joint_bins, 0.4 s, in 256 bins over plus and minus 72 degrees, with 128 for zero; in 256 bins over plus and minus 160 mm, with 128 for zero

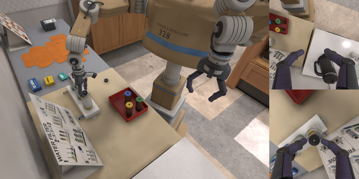R joints 94 27 -118 64 -67 15 97, 480 -328 179, 0 0 -100, 85 52 0, 37, tips 0 -27 146, 0 26 146. L joints 138 20 -120 86 -84 45 57, 405 237 462, 0 0 -100, -1 100 0, 54, tips 0 35 146, 0 -35 147. Torso joints 632. Base. Camera 871 255 888, -59 -37 -72, -56 82 4

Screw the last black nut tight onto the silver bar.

135 126 115 133 137 135 50 76 128 128 128 128 128 128 128 128 128 128 128 128 128 109 128 128 128 128 128 128 127 128 128 128
